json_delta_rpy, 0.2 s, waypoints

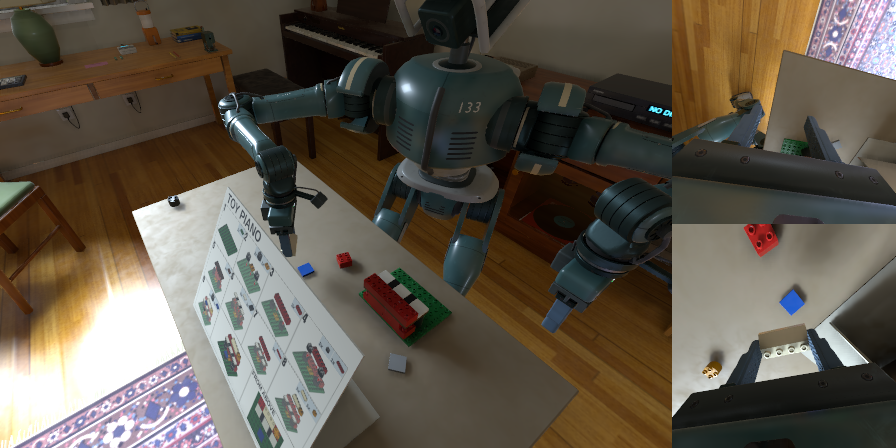R 401 -225 82, 0 0 -100, 86 52 0, 62. L 380 316 161, 0 1 -100, 91 -41 0, 60. Base. Camera 820 175 633, -63 -40 -66, -51 86 -4

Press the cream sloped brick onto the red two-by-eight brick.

{"right": {"position": {"x": 8.0, "y": 109.6, "z": 20.7}, "rotation": {"roll": 0.2, "pitch": 0.0, "yaw": 14.3}, "grip": 0.45}, "left": {"position": {"x": 0.2, "y": 0.0, "z": -0.4}, "rotation": {"roll": -0.2, "pitch": 0.1, "yaw": 0.0}}, "base": {"forward": -0.3, "left": 0.4, "turn_left": 0.0}}
